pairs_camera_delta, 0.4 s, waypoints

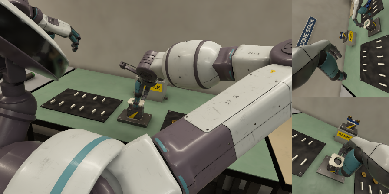R -32 16 985, -28 82 50, 28 -43 86, 51, tips 21 22 153, 34 93 154, 9 94 154. L -356 -211 960, -16 48 86, -93 21 -29, 68, tips 22 -14 154, 30 -102 155, 6 -102 155. Base. Camera 1412, 9 -89 -44

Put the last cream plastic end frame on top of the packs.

R: position x=-1 y=+8 z=+4 grip=-15 thumb thumb_x=+1 thumb_y=+15 thumb_z=-2 index index_x=-1 index_y=-6 index_z=-1 middle middle_x=+1 middle_y=-6 middle_z=-1 | L: position x=+0 y=+0 z=+1 grip=+1 thumb thumb_x=+0 thumb_y=+0 thumb_z=+0 index index_x=+0 index_y=+0 index_z=+0 middle middle_x=+0 middle_y=-1 middle_z=+0 | base forward=+0 left=+0 turn_left=+0.0
